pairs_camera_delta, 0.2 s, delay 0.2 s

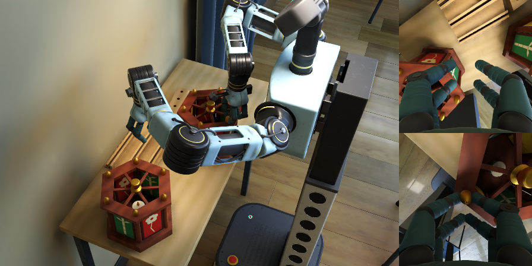R 115 -55 1531, -2 69 73, -36 -68 64, 12, tips 19 -13 130, 19 15 130, -19 5 128, -19 -6 128. L -164 -1 1423, -2 68 73, 78 -44 44, 28, tips 18 22 131, 19 -22 131, -19 -22 131, -19 22 131. Base. Camera 1285, 2 -68 -73

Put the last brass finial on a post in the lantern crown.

R: position x=+1 y=+3 z=+3 grip=-12 thumb thumb_x=+0 thumb_y=+9 thumb_z=-3 index index_x=+0 index_y=-15 index_z=-6 middle middle_x=+0 middle_y=-7 middle_z=-3 ring ring_x=+0 ring_y=+7 ring_z=-3 | L: position x=+0 y=+0 z=+0 rotation rx=-0.1 ry=+0.0 rz=+0.0 grip=-1 thumb thumb_x=+0 thumb_y=+0 thumb_z=+0 index index_x=+0 index_y=+0 index_z=+0 middle middle_x=+0 middle_y=+0 middle_z=+0 ring ring_x=+0 ring_y=+0 ring_z=+0 | base forward=+0 left=+0 turn_left=+0.0
